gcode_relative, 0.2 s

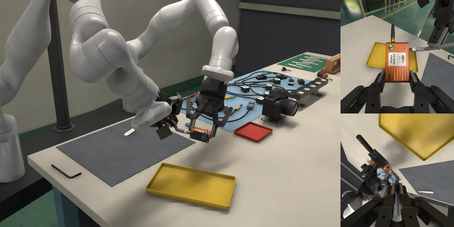R 571 -175 163, 3 74 -68, -69 -48 -55, 7. L 619 -74 111, 16 -77 -62, -93 -32 16, 49. Camera 973 -827 520, -48 78 -41, 85 53 2

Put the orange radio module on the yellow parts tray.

T1 G91 G1 X-1.8 Y-2.1 Z-0.4 A3.1 B1.1 C-0.5 S0.1
T2 G91 G1 X-0.3 Y0.5 Z-0.9 A-0.3 B-0.2 C0.4 S39.6
